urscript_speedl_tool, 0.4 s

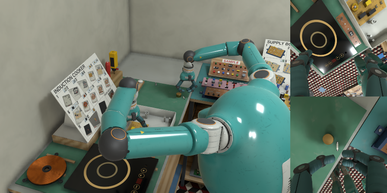R 251 919 1439, -1 100 0, 98 1 22, 14, tips 0 -16 130, 12 15 130, -12 15 130. L -58 778 887, 1 100 0, 85 -1 53, 126, tips 0 75 145, 12 -74 147, -12 -74 147. Base. Camera 976, 0 55 83, 100 -1 0

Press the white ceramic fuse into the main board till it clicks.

speedl(in_tool([0.006, -0.002, 0.024, -0.01, 0.00, 0.01]), a=5) # right
rq_move(226) # right
set_thumb([0.000, 0.000, 0.000]) # right
set_index([0.000, 0.000, 0.000]) # right
set_middle([0.000, 0.000, 0.000]) # right
speedl(in_tool([0.000, 0.000, 0.000, 0.00, 0.00, 0.00]), a=5) # left
rq_move(0) # left
set_thumb([0.000, 0.000, 0.000]) # left
set_index([0.000, 0.000, 0.000]) # left
set_middle([0.000, 0.000, 0.000]) # left
set_base([0.000, 0.000, 0.000])
